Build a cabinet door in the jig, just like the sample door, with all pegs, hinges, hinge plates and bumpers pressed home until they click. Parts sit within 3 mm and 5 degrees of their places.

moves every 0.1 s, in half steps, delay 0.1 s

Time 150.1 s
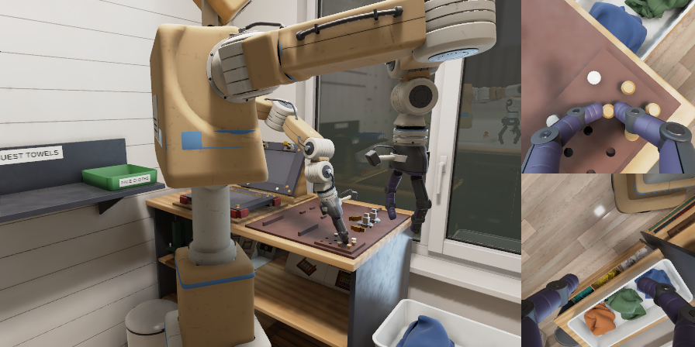C511 R571558415500600500484500599061t500461646i500538647e558476366 L568607512537593503506500400008t500513645i500488645e518509549

L498476502t500489495i500517492
L498468502t500494498i500509497
L489466512500496500500t500496498i500507497
L477468532500488500500
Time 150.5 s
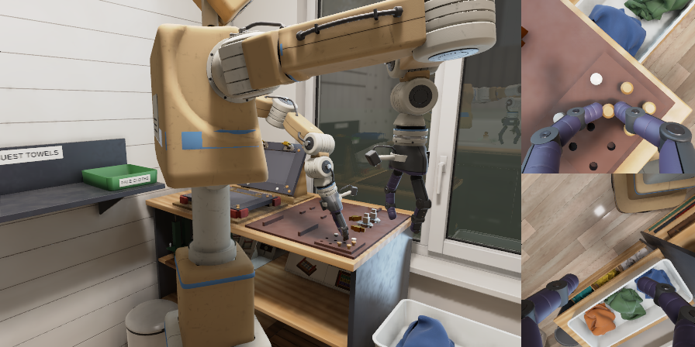C511 R571558415500600500484500599061t500461646i500538647e558476366 L567601513538593503507500400009t500514645i500488646e518506551

L461474559500476500500t500495498i500507497
L443480584500466500500t500493497i500509496
L430484598500460500500t500490496i500513494
L421486602500456502500t500488495i500516493
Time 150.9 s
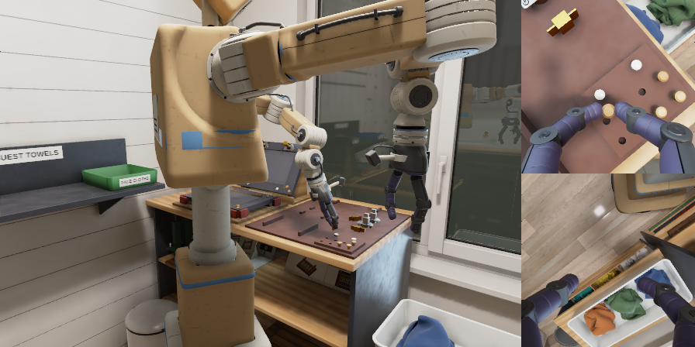C511 R571558415500600500484500599061t500461646i500538647e558476366 L559598526537592509525500403009t500514645i500488646e516504560

L419488601500456502500t500486494i500519491
L415490600502454500500t500485493i500522489
L413492600502454500500t500485493i500523489
L412494598502454502500i500522489e464480554
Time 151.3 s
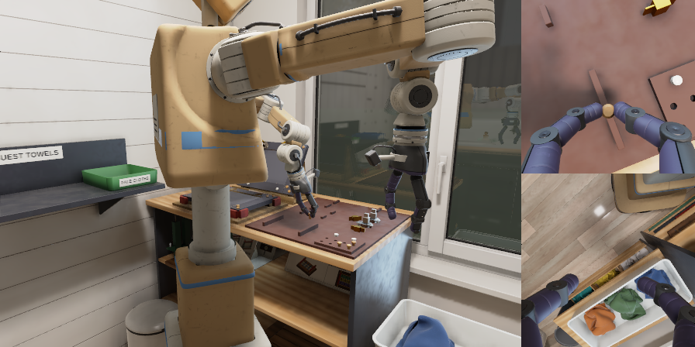C511 R571557415500600500484500599061t500461646i500538647e558476366 L543595546533592520553499415008t500513645i500488645e508504576

L408494597502454502500e465472550
L406492594502452502500i500521490e457480550
L405494590500454502500e442490553
L403494592500454502500
